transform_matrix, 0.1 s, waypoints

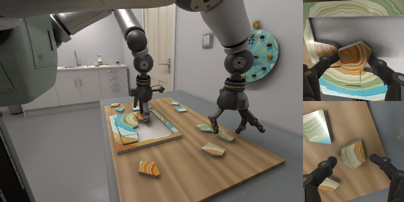R 673 -196 49, 1 0 -100, 92 -39 1, 60, tips 0 -40 145, 23 102 130, 0 38 147, -23 102 130. L 437 47 50, 0 15 -99, -10 -98 -14, 49, tips 0 35 145, 23 -91 137, 0 -32 147, -23 -91 138. Base. Camera 268 -501 305, 34 89 -31, 93 -36 -2
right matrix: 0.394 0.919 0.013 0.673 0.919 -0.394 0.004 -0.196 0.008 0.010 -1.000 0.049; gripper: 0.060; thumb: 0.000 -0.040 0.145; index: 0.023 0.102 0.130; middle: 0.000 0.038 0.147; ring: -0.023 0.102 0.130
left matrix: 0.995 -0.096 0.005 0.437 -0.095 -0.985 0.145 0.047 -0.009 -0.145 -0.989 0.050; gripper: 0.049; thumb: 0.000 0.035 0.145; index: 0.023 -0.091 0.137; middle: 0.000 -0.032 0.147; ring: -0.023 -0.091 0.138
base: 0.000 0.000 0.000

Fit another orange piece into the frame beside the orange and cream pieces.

right matrix: 0.389 0.921 0.008 0.673 0.921 -0.389 0.002 -0.196 0.005 0.007 -1.000 0.048; middle: 0.000 0.039 0.147
left matrix: 0.996 -0.084 0.005 0.435 -0.084 -0.987 0.140 0.048 -0.007 -0.140 -0.990 0.048; gripper: 0.035; thumb: 0.000 0.032 0.145; index: 0.023 -0.092 0.137; middle: 0.000 -0.027 0.146
